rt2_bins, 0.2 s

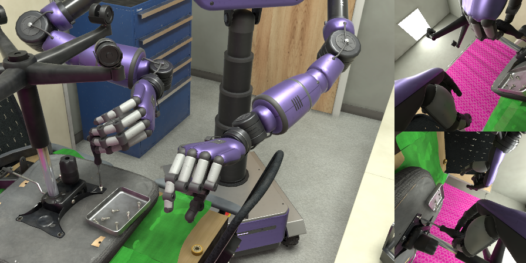R 538 -651 915, 24 -94 -24, 97 24 5, 26, tips 26 56 218, 37 107 219, 7 108 219, -21 102 213, -48 106 191. L 812 -474 845, 55 -51 -66, -27 64 -72, 45, tips 27 -33 218, 27 -132 220, 11 -76 130, -17 -70 116, -37 -68 104. Camera 1647 -705 1605, -81 26 -52, 29 96 2

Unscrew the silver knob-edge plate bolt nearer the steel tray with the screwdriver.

0 128 127 127 129 126 155 239 128 128 128 128 128 128 128 128 128 128 128 128 128 128 128 128 128 128 128 128 128 187 128 128 128 128 128 128 128 128 128 128 128 128 128 128 128
